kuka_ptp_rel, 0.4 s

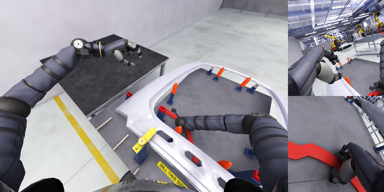R joints 57 39 -112 87 32 -78 146, 455 -309 -5, 0 0 -100, 38 -93 0, 20, tips 16 21 106, 17 68 107, 7 44 73, -10 40 65, -21 39 59. L joints 68 43 -57 93 129 -44 -34, 558 38 498, -4 -72 -69, -38 65 -66, 30, tips 15 -24 124, 24 -69 125, 6 -70 125, -10 -40 66, -21 -39 60. Torso joints 772. Base. Head 0 50. Camera 127 0 759, 64 0 -77, 0 -100 0

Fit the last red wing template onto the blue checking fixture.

R: PTP_REL {A1 0.62, A2 0.73, A3 0.31, A4 1.43, A5 0.19, A6 -0.86, A7 -0.28}
R: GRIP(4.2)
R: SET_thumb({thumb_x 1.5, thumb_y 13.0, thumb_z -5.7})
R: SET_index({index_x 2.3, index_y -11.9, index_z -6.3})
R: SET_middle({middle_x 0.0, middle_y 0.1, middle_z -3.7})
R: SET_ring({ring_x 0.0, ring_y -0.4, ring_z -2.7})
R: SET_little({little_x 1.0, little_y -0.4, little_z -2.7})
L: PTP_REL {A1 -0.01, A2 0.09, A3 0.01, A4 0.15, A5 -0.01, A6 0.06, A7 0.05}
L: GRIP(30.2)
